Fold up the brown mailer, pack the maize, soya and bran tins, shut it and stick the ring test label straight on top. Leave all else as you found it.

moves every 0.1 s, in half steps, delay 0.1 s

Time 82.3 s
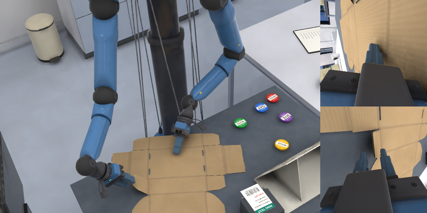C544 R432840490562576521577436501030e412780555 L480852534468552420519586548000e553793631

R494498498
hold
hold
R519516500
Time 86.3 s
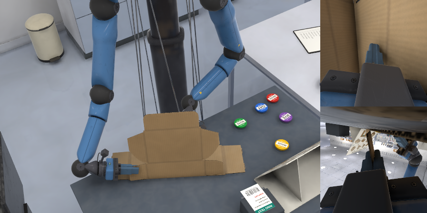C544 R441841508596527510479543588006e408788569 L480852534468551420519586547000e554793631

R502504516456482512500
R503506514460486510500
R503508514464492507500
R501508513465494506500
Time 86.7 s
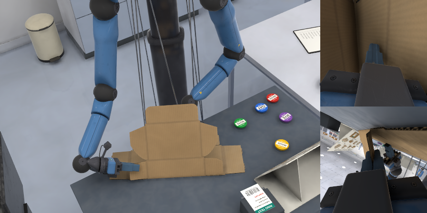C544 R442842511593537509468565569006e410791576 L479852534468551420519586547000e554793631

R501510513466496504500
R501510513466496504500
R503512514463496505500
R503514514462496506500
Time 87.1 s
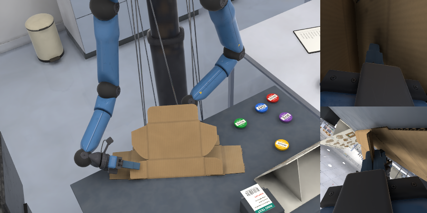C544 R442844513592540502465578552006e413794583 L479852534468551420519586547000e554792631

R503514514465498506500
R502514511477498506500
hold
hold
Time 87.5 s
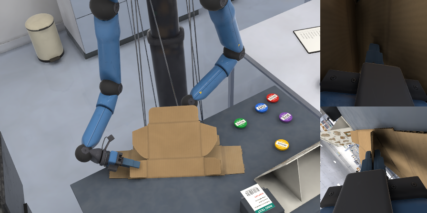C544 R441844515591541497464585539007e414795587 L479852534468551420519586547000e554792631

hold
R504512505501500503500
R504506498519502500500
R504500491538502496500
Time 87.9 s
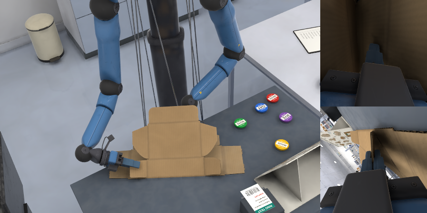C544 R441844514591540498465582545006e413795586 L479852534468551420519586547000e554793631

R503496485549502494500
R502492482552504494500
R503492481553506492500
R504494479553510492500
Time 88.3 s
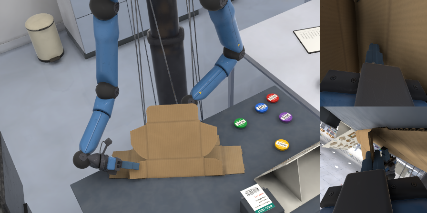C544 R441842511593535509470562573006e410791576 L479852534468551420519586547000e554793631

R503496481552514491500
R503498481550518490500
R503498481549520491500
R505500482548522493500
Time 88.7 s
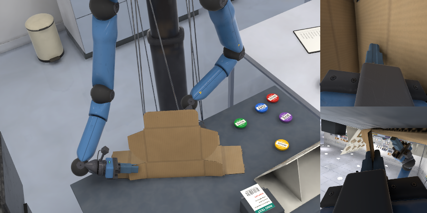C544 R441841507596525509483532593006e407787568 L479852534468551420519586548000e554793631

R505500482549524494500
R504500483548522496510
R504500486537518498507
R504500491524512499520
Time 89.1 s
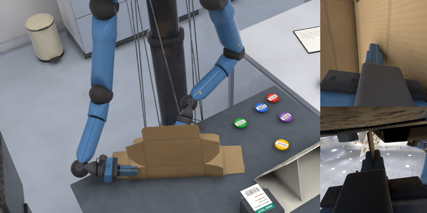C544 R441840504598521501499501600006e407787568 L480852534468551420519586548000e554793630

R503500492522510500500
R501498491522510500500
R488486490523512501500 L503510499
R477468492522514503500 L503502499
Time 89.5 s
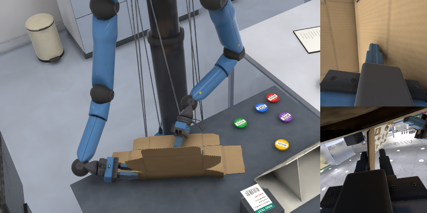C544 R440839503598522497506484599026e407788570 L480852534468551420519586548000e554793630

R487442498508506503500 L502496501
R506426506489494502503 L502490501
R522450514465478506500 L502484501
R532488521445468507500 L502480501
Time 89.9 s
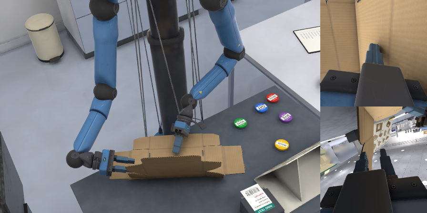C544 R440827504597525499503493600029e410792577 L480850534469553421519585549000e554792631

R533506522438464507500 L500470500
R533510522438462507505 L499460502503500499500
R533510519439462505500 L503464509507496500500
R533512519441462506500 L509476515511494498523
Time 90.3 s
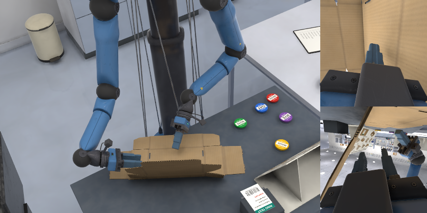C544 R448828508594532513475538589034e413792577 L480842535470555422519584552000e556791632

R533512519441462506500 L512486522517492497500
R534512518439462505504 L512494522519492496535
R534514513439460505500 L510498521519492496500
R532514509442460505503 L508500520521490497540
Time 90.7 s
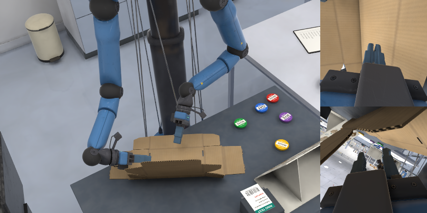C544 R455831512587544522451570552038e417793577 L483841540476566429518575563018e558791632

R532514509442460505500 L506504516521490497530
R532516509442458505500 L506506513522492495528
R532516506442458505500 L506506513523492494500
R533514505443458503504 L506506513523490494513
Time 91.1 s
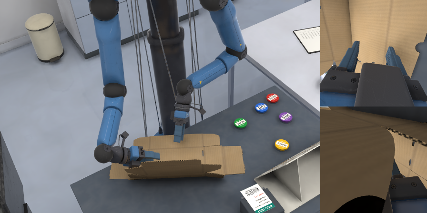C544 R463835514577559525440580493045e420793579 L484842544483579441514561578067e555792631

R533516505443456503500 L506506513524490497500
R531516504443456503500 L506506513524492497512
R531514504443456503500 L503506514525492495500
R531514501443458503500 L503506514525492495509
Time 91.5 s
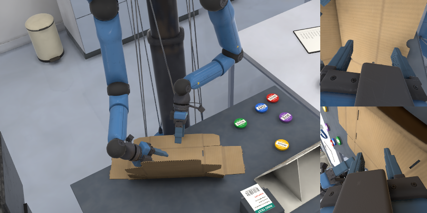C544 R470838515568570522449567447045e424794582 L485843546489588454511547588085e550794628

R531516501443456503500 L505506515525492495500
R531514501445456504500 L506506516528490494500
R532514499445456504500 L506506516530488494500
R532512499445454504500 L505506518533490493500
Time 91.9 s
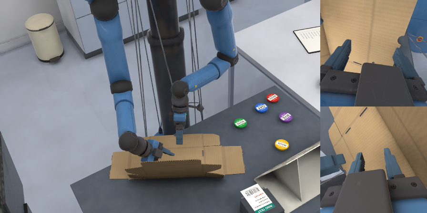C544 R477841515561579512473534410045e426796587 L486844550495596473505528596094e544796624

R531512501445454504500 L506506520536490493500
R529510500448458502500 L506504520533490493500
R519506500468474501500 L504500512519494496500
hold
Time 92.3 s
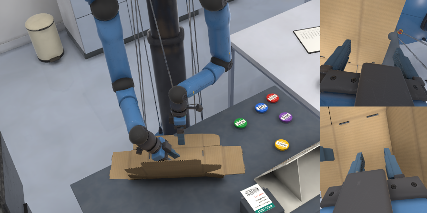C544 R482844515558582501501500400045e427797592 L487845554500600494500506600094e537798618

hold
hold
R497530501500504500500 L501528498500502500500
R496558502500506500500 L502552497500504500500
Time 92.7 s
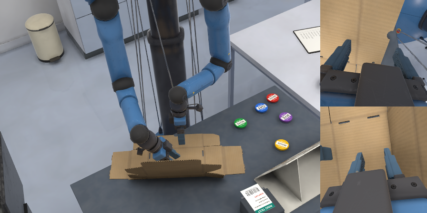C544 R482846515558582500500500400045e427797592 L487847554500600495500505600094e537798618

R496554502 L502544497500504500500
R498534499 L501526496
R498524499 L499512490
L500504481
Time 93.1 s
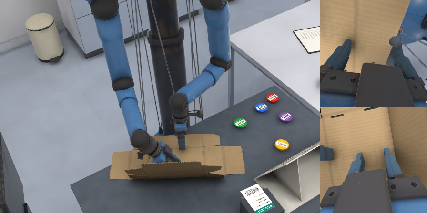C544 R482851515559581499498500400045e427796592 L487854553500600495502505600094e537798618

L500500478
L499496480
L500488488
R499524502 L498480492
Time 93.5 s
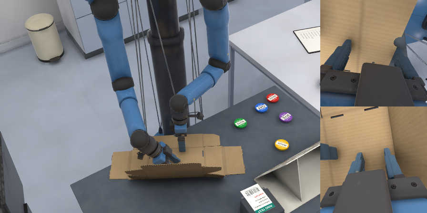C544 R482851515559581499498500400045e426797592 L488853551500600495502505600094e535798617

L499478490
L499474487
L500472486
L499470483
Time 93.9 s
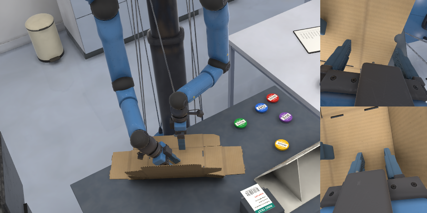C544 R482851515559581499498500400045e426797592 L487847549500600494502506600094e535798616

L499468480
L499468476
L500468467
L504472457501500498486
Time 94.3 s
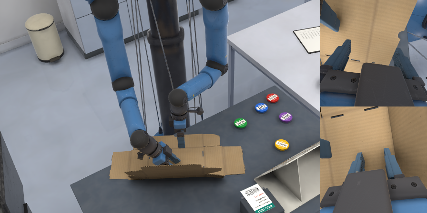C544 R482851515559581499498500400045e426797592 L488840544500600494502506600094e531798611

L509482451
L512494448500500500470
L514504447
L514514447500500500483
